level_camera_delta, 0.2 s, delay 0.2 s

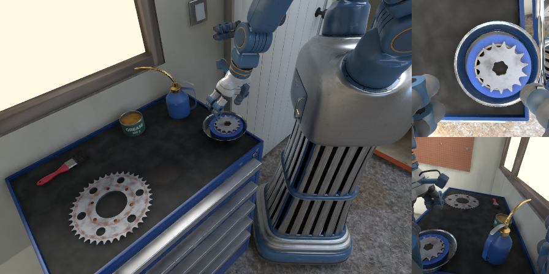R 76 372 847, -72 7 -69, -69 -12 71, 115, tips 0 -72 116, 15 70 117, -15 70 117. L 40 474 630, -28 96 9, 76 16 63, 75, tips 0 50 116, 15 -48 118, -15 -47 117. Camera 618, -4 70 72, 100 5 0

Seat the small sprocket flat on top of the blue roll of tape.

R500500500 L516482501501500513501t500501500i500500499m500500500
